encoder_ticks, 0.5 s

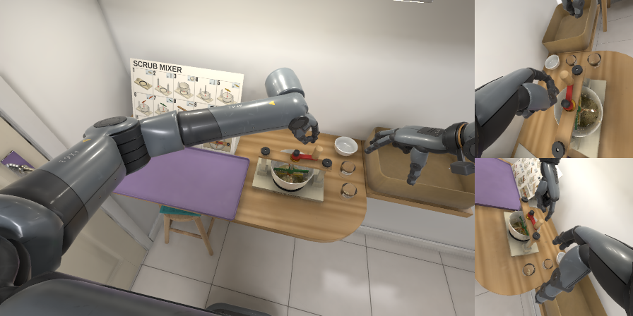R joints 27 90 -38 120 89 -42 -6, 532 -292 243, 0 0 -100, 75 66 0, 96, tips 17 -12 122, 29 104 124, 6 105 125, -13 40 66. L joints 60 26 -63 85 55 -65 20, 601 -65 186, -12 11 -99, -67 73 16, 0, tips 35 -78 94, 30 -110 120, 6 -41 65, -13 -37 59. Torso joints 802. Base. Head 11 53. Camera 123 15 709, 59 12 -80, 20 -98 0
2361,3077,1611,3414,3062,1574,1985,96,17,-12,122,29,104,124,6,105,125,-13,40,66,2729,2340,1333,3017,2678,1312,2280,0,35,-78,94,30,-110,120,6,-41,65,-13,-37,59,802,0,0,2048,2178,2648

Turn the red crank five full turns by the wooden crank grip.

2361,3076,1610,3414,3059,1573,1987,96,17,-11,122,28,104,124,6,105,124,-13,41,66,2660,2387,1316,3209,2582,1269,2401,0,36,-78,94,29,-110,120,6,-40,65,-13,-37,59,802,0,0,2048,2177,2647
